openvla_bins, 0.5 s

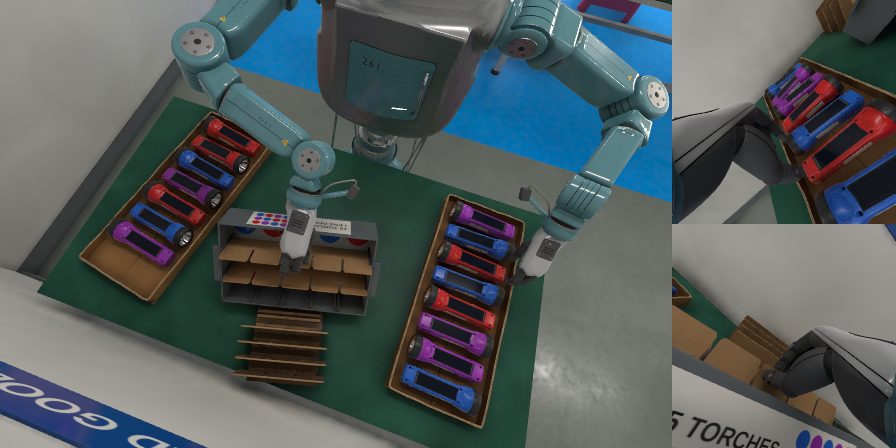R -82 79 706, -14 57 81, -28 76 -59, 10, tips 31 37 122, 21 61 125, 4 63 125. L 414 106 794, -4 38 93, 37 -86 37, 28, tips 15 -17 124, 15 -76 125, 6 -43 75. Base. Camera 1642, 5 -38 -93

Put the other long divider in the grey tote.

129 125 123 128 128 124 6 119 122 131 128 130 129 128 127 129 128 128 128 128 128 128 74 128 128 128 128 128 128 128 128 128 128 128 128
